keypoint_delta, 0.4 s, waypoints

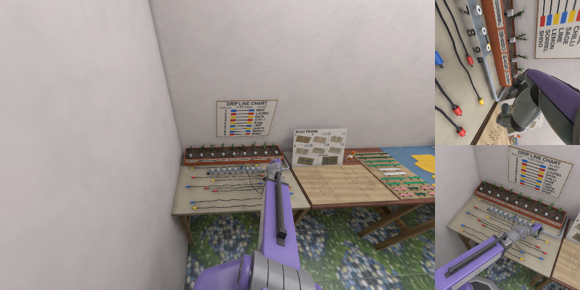R 418 770 646, 68 73 10, -15 1 99, 10, tips 17 27 105, 18 68 105, 6 36 87, -9 31 78, -18 32 70. Base. Camera 893, 0 64 76, 100 0 0

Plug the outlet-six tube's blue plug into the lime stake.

R580532429481516502479516502t500499499i500499500m500500499r500501500l500500501 B500501500
